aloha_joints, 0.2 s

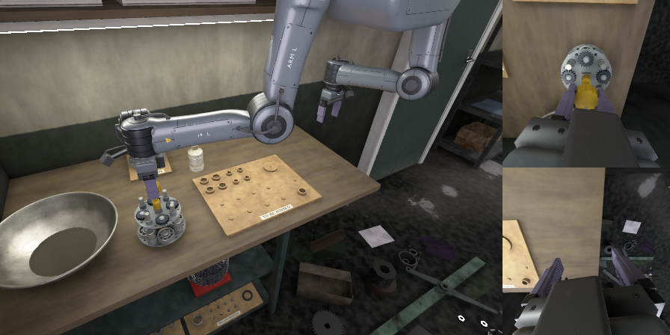R joints -19 -2 -5 108 69 -86 -65, 274 -281 1001, 0 0 -100, 0 -100 0, 94. L joints -1 5 58 85 -71 -87 -97, 272 526 996, 0 0 -100, -94 33 0, 40. Torso joints 740. Base. Camera -346 695 1519, 60 -53 -60, -63 -77 4
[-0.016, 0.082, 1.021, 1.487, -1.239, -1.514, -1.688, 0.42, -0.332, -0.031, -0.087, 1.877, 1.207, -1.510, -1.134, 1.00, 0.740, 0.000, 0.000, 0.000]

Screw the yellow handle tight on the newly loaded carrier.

[-0.033, 0.098, 0.994, 1.478, -1.236, -1.489, -2.137, 0.58, -0.332, -0.024, -0.093, 1.880, 1.211, -1.514, -1.131, 1.00, 0.739, 0.000, 0.000, 0.000]
